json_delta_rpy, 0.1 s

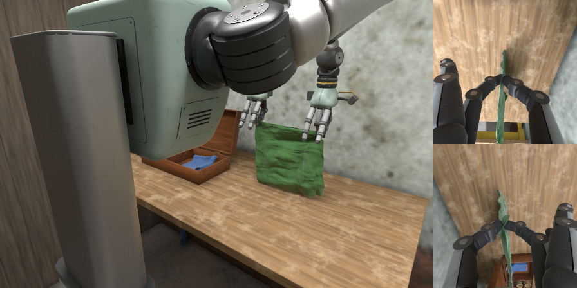R 574 -172 264, 0 0 -100, -100 1 0, 0, tips 0 -12 143, 23 87 142, 0 4 143, -23 77 145. L 579 75 265, 0 1 -100, 100 -1 0, 0, tips 0 5 144, 23 -84 143, 0 -7 149, -23 -89 140. Base. Camera -291 -475 520, 71 63 -32, 66 -75 -2

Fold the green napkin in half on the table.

{"right": {"position": {"x": -3.8, "y": 0.5, "z": -5.0}, "rotation": {"roll": 0.0, "pitch": -0.2, "yaw": 0.0}}, "left": {"position": {"x": -3.5, "y": -0.2, "z": -5.5}, "rotation": {"roll": 0.1, "pitch": -0.3, "yaw": 0.0}}}
